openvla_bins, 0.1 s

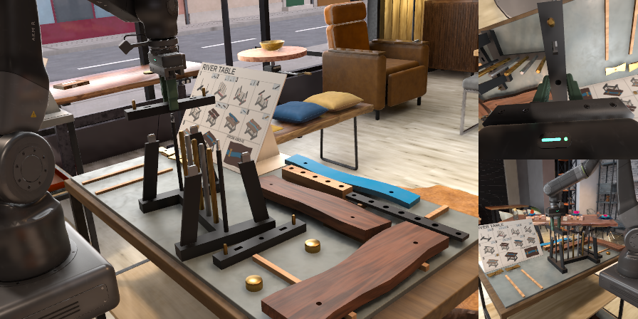R -164 -134 1159, 7 93 35, -46 -28 84, 30. Base. Camera 532, -8 -93 -35

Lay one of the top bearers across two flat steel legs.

128 130 129 128 128 128 1 128 128 128
